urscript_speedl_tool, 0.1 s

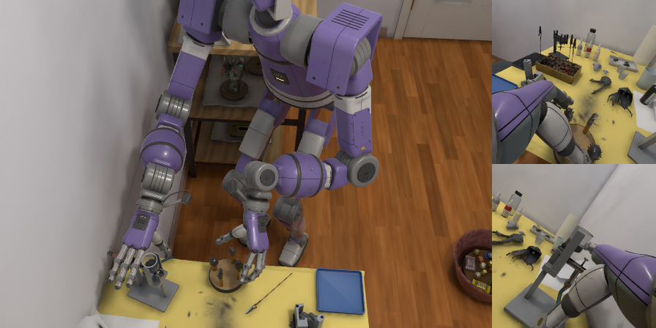R -255 1081 584, -11 89 -44, -25 -45 -86, 96, tips 47 -31 111, 27 144 97, 4 153 102, -18 145 97. L -38 1080 606, -60 75 -27, -54 -13 83, 96, tips 15 12 123, 21 -105 124, 4 -105 125, -13 -106 121. Base. Camera 1827, 0 76 65, 100 0 0

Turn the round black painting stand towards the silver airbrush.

speedl(in_tool([0.000, 0.000, 0.000, 0.00, 0.00, 0.00]), a=5) # right
rq_move(0) # right
set_thumb([0.000, 0.000, 0.000]) # right
set_index([0.000, 0.000, 0.000]) # right
set_middle([0.000, 0.000, 0.000]) # right
set_ring([0.000, 0.000, 0.000]) # right
speedl(in_tool([0.028, -0.039, -0.011, -0.80, -0.42, 0.54]), a=5) # left
rq_move(1) # left
set_thumb([0.000, 0.000, 0.000]) # left
set_index([0.000, 0.000, 0.000]) # left
set_middle([0.000, 0.000, 0.000]) # left
set_ring([0.000, 0.000, 0.000]) # left
set_base([0.000, 0.000, 0.00])
